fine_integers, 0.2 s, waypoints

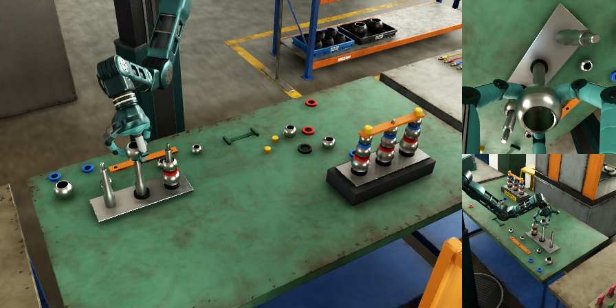R 306 -485 982, 0 0 -100, -94 34 0, 47, tips 0 -32 143, 28 16 140, -27 16 139. Base. Camera 1148 -1167 1806, -47 63 -62, 80 60 0
30603,-48534,98199,-18071,25666,4,4710,0,-3176,14337,2775,1602,13956,-2749,1587,13905,0,0,0

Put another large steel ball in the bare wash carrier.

30573,-48525,95263,-18114,25652,-11,3225,0,-2299,13940,1679,905,13424,-1703,989,13431,-9,0,2
